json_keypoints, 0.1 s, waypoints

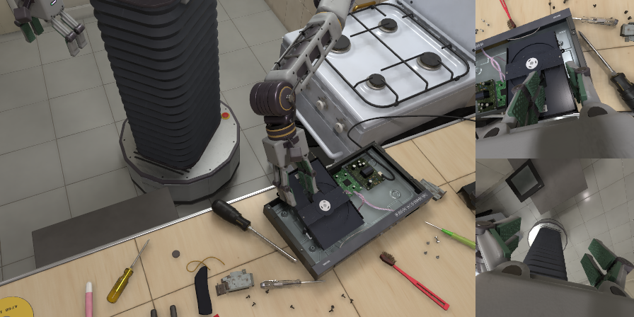R 506 43 274, 0 0 -100, 0 -100 0, 112. L 553 677 87, 31 45 -84, 83 -56 0, 50. Camera 1060 725 891, -54 -21 -81, -38 92 1
{"right": {"points": [505.9, 42.9, 394.4, 505.6, 108.6, 274.3, 505.8, -23.3, 274.6]}, "left": {"points": [515.6, 622.8, 187.5, 581.6, 657.3, 87.2, 524.1, 696.4, 87.0]}}

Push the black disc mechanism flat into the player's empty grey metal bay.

{"right": {"points": [506.1, 43.2, 394.4, 506.0, 109.0, 274.4, 506.1, -22.9, 274.5]}, "left": {"points": [522.3, 631.7, 187.5, 584.5, 668.6, 87.2, 535.3, 702.4, 86.9]}}
